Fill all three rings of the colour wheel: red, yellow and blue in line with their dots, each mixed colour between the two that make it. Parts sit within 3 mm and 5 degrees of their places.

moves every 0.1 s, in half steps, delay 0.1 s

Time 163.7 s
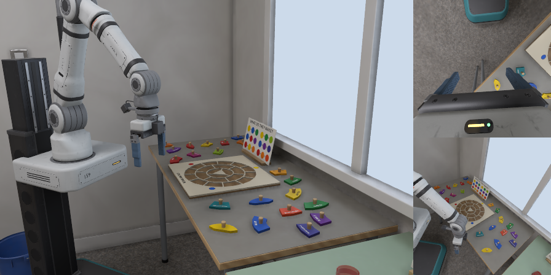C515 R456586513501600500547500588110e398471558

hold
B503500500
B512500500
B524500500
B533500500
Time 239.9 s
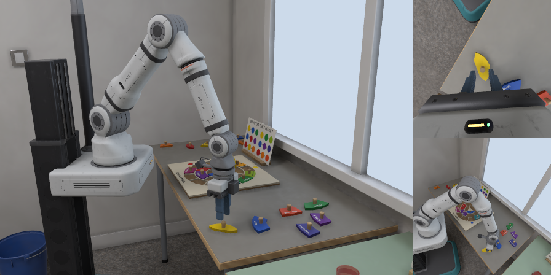C515 R511630506500600500552500585030e472492530

R500520500
R502530500
R502532500
R500528500
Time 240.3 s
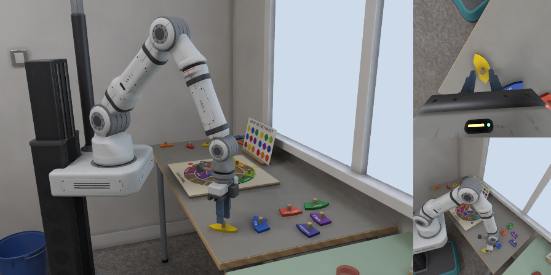C515 R511635506500600500552500585030e475496528

R500518500
R500510500
hold
hold
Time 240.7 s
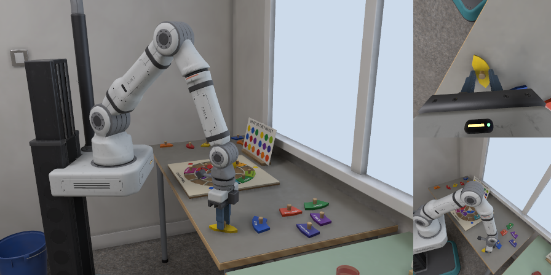C515 R511639506500600500552500585030e476497527

R500498500500500498470
hold
hold
hold
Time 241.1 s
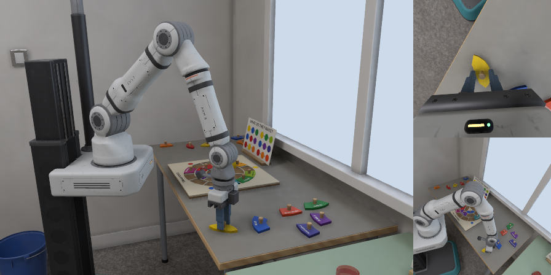C515 R511639506500600500552500585028e476497527

hold
hold
hold
hold
R500482502
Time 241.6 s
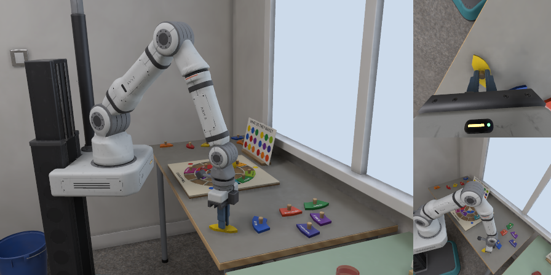C515 R511639506500600500552500585013e476497527

R499464508
R501446533
R504440561500504502500
R509454593500510502500
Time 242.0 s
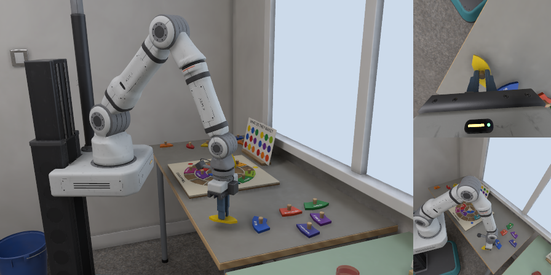C515 R512630510501600500553500585013e473492531

R508476613500516500500
R510492623500522500500
R510498627502530500500
R510500627502534500500
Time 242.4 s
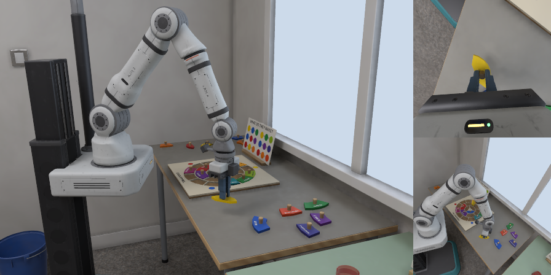C515 R513626534500600499564501577013e472486546

R510500627502534500500
R510500627500534500500
R510500627500536498500
R510500627500536498500
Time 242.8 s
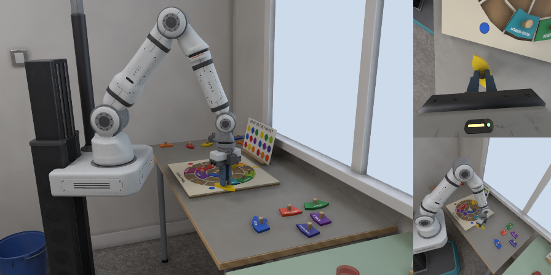C515 R515626561500600499581501559013e474485561

R510500627502534500500
R510500627502534500500
R510500625502536500500
R510500625500536500500
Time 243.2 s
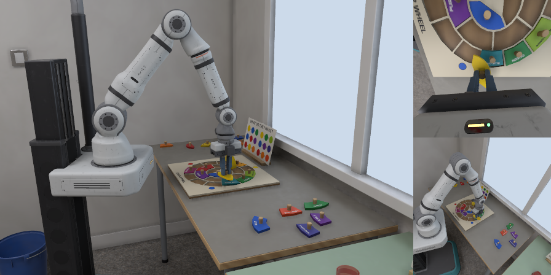C515 R517626588500600499593500536013e474485577

R510502627500534500500
R512508626500528498500
R510514615502520498500
R508524588502512500500
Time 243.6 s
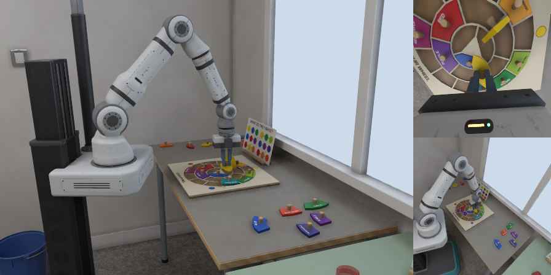C515 R518626614500600499599500515013e474489592

R504530560502506500500
R503530531
R502524512
R502516502
